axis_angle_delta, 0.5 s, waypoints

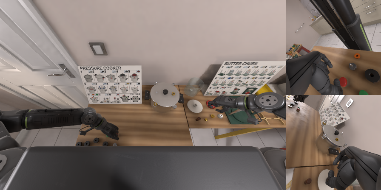R 335 -393 203, 0 0 -100, 65 76 0, 8, tips 15 25 91, 14 54 92, 5 36 62, -8 33 55, -18 33 50. L 218 178 79, 0 0 -100, 50 87 0, 20, tips 14 -17 90, 14 -62 91, 5 -36 62, -9 -34 55, -18 -33 50. Base. Head 0 58. Camera 121 -1 694, 53 0 -85, 0 -100 0

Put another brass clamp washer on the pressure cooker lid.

right position: 0.0 0.0 0.0; gripper: 0.8; thumb: 0.0 0.0 0.0; index: 0.0 0.0 0.0; middle: 0.0 0.0 0.0; ring: 0.0 0.0 -0.1; little: -0.1 0.0 -0.1
left position: -8.8 12.9 -4.8; rotation: 0.90 0.43 -0.05 0.5; gripper: 2.0; thumb: 0.0 0.0 0.0; index: 0.0 0.0 0.0; middle: 0.0 0.0 0.0; little: -0.1 0.0 -0.1
base: 0.0 0.0 0.0
